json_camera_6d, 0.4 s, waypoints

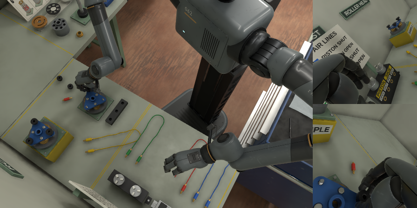R -322 -72 1208, 1 41 91, -98 -17 9, 19, tips 17 28 123, 25 64 125, 6 64 124, -14 43 56. L 68 226 940, -33 52 79, 91 -5 42, 36, tips 17 -21 124, 26 -73 125, 6 -73 125, -13 -40 67. Camera 2023, -1 -40 -92
{"right": {"position": [-0.322, -0.072, 1.208], "rotation": [-0.192, 0.897, -0.398, -0.981, -0.172, 0.086], "gripper": 0.019, "thumb": [0.017, 0.028, 0.123], "index": [0.025, 0.064, 0.125], "middle": [0.006, 0.064, 0.124], "ring": [-0.014, 0.043, 0.056]}, "left": {"position": [0.068, 0.226, 0.940], "rotation": [-0.259, -0.854, 0.451, 0.907, -0.055, 0.417], "gripper": 0.036, "thumb": [0.017, -0.021, 0.124], "index": [0.026, -0.073, 0.125], "middle": [0.006, -0.073, 0.125], "ring": [-0.013, -0.040, 0.067]}}

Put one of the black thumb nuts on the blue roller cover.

{"right": {"position": [-0.320, -0.069, 1.208], "rotation": [-0.774, 0.581, -0.251, -0.633, -0.706, 0.319], "gripper": 0.006, "thumb": [0.018, 0.028, 0.123], "index": [0.025, 0.064, 0.125], "middle": [0.006, 0.064, 0.124], "ring": [-0.013, 0.043, 0.057]}, "left": {"position": [0.067, 0.226, 0.940], "rotation": [-0.258, -0.855, 0.450, 0.907, -0.054, 0.417], "gripper": 0.035, "thumb": [0.017, -0.021, 0.124], "index": [0.026, -0.073, 0.125], "middle": [0.006, -0.073, 0.124], "ring": [-0.013, -0.040, 0.067]}}
